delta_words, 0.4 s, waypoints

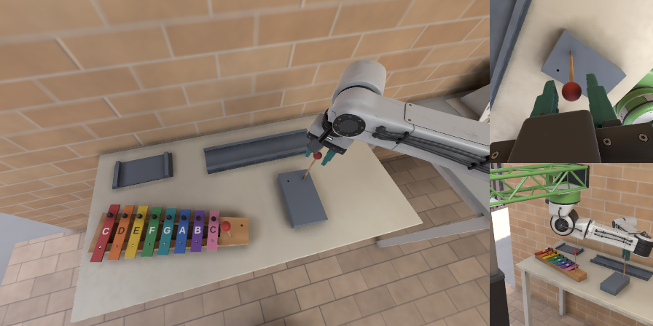R 206 445 286, 0 100 0, 83 0 -57, 39. Base. Camera 1422, 0 86 51, 100 0 0

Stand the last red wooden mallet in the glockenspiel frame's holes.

R right 0 tipaway 0 close 39 B500500500
